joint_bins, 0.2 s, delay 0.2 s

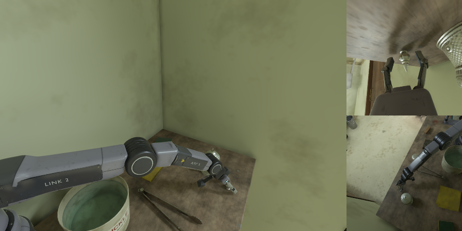R joints 33 90 32 0 23 1, 607 -398 901, 47 -31 -82, 55 83 0, 55. Camera 58 -452 1478, 77 47 -44, 52 -85 0

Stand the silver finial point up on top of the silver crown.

128 128 128 128 128 128 41
